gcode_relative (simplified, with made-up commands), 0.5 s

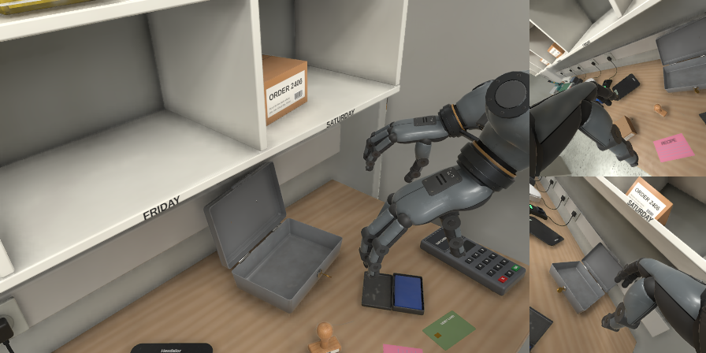R 550 -366 250, 32 -14 -94, 92 -19 34, 68, tips 17 5 124, 27 89 125, 6 89 125, -16 90 121. L 605 -43 315, 0 0 -100, -100 0 0, 96, tips 17 13 122, 29 -106 123, 6 -107 125, -18 -107 121. Camera 779 402 708, 3 -86 -51, -100 0 -6

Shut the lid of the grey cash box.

T1 G91 G1 X105.9 Y20.8 Z-17.5 A-3.0 B-12.3 C-7.0 S69.4
T2 G91 G1 X0.0 Y-0.1 Z0.0
